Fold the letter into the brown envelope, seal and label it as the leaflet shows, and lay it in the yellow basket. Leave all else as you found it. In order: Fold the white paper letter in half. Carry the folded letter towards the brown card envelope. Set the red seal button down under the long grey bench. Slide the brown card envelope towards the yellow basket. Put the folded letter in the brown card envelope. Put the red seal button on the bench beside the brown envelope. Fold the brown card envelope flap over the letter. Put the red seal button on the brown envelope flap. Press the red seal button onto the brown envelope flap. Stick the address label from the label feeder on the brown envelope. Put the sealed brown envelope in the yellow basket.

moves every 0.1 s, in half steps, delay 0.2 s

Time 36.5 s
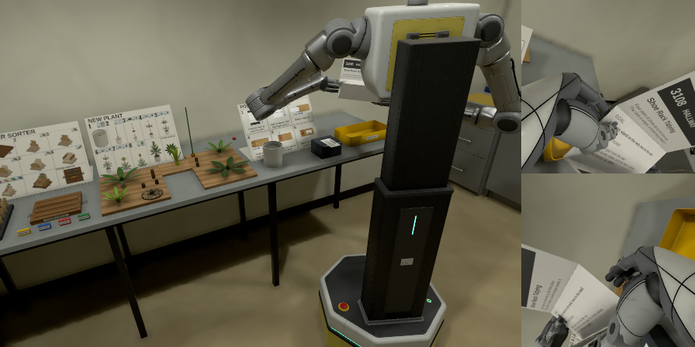C527 R639617669403481512503541591088t510499634i525602635m506603635r489603632e738616568 L598604678598521504511464407000t519449631i525437633m506440629r489423631e497597583

R496504492t500499500i500494500m500495500
R500502496498500498500i500494500m500495500r500496500
Ri500494500m500495500r500496500
Ri500494500m500495500r500496500
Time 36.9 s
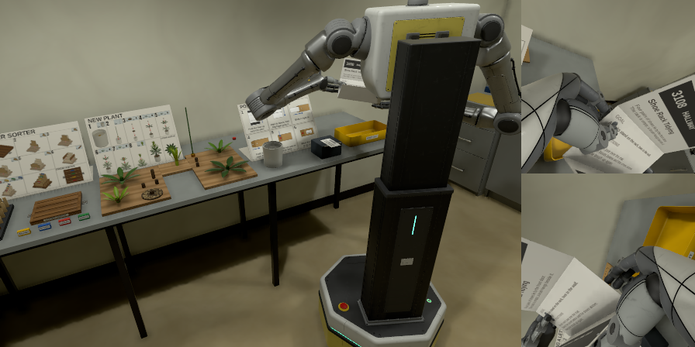C527 R638620667402490515508549587080t510501634i525596635m506598635r489600632e737616566 L598604678598521503511464407000t519449631i525437633m506440629r489423631e497597583

Ri500495500m500495500r500496500
Ri500495500m500495500r500496500
R500498496i500495500m500495500r500496500
Ri500495500m500495500r500495500
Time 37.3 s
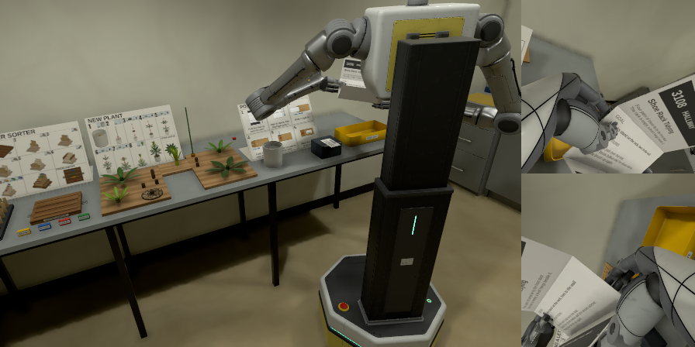C527 R638620667402491515508550586075t510500634i525589635m506592635r489595632e737616566 L598605678598521503511464407000t519449631i525437633m506440629r489423631e497597583

Ri500495500m500495500r500495500
Ri500495500m500495500r500495500
R500498496i500495500m500495500r500495500
Ri500495500m500495500r500495500
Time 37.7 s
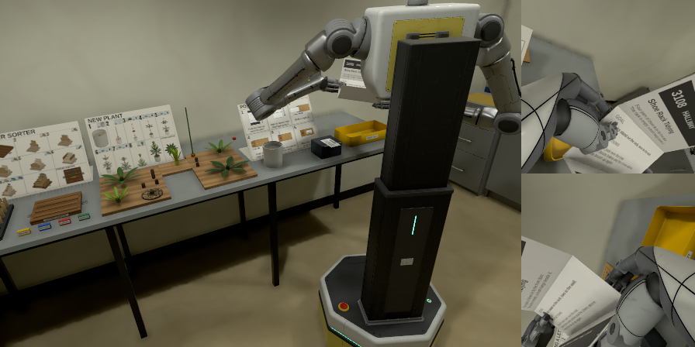C527 R638620667401491515508550586068t510500634i525583635m506585635r489589632e737616566 L598604678598521503511464407000t519449631i525437633m506440629r489423631e497597583

Ri500495500m500495500r500495500
Ri500495500m500495500r500494500
Ri500495500m500495500r500494500
R500500496i500495500m500495500r500494500
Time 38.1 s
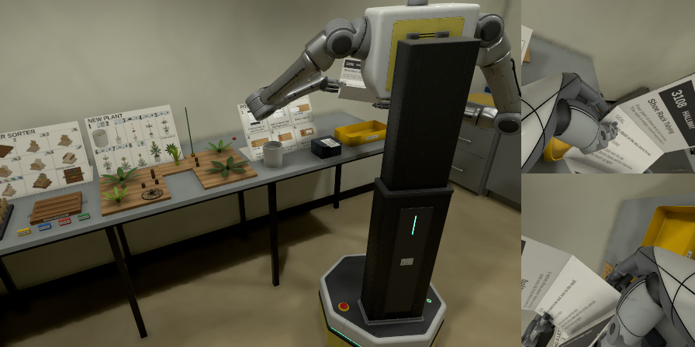C527 R638620666401491515508550586062t510500634i525577635m506579635r489583632e737616566 L598604678598521503511464407000t519449631i525437633m506440629r489423631e497597583

Ri500495500m500495500r500494500
Ri500495500m500495500r500494500
Ri500499500m500495500r500494500
Ri500501500m500495500r500494500
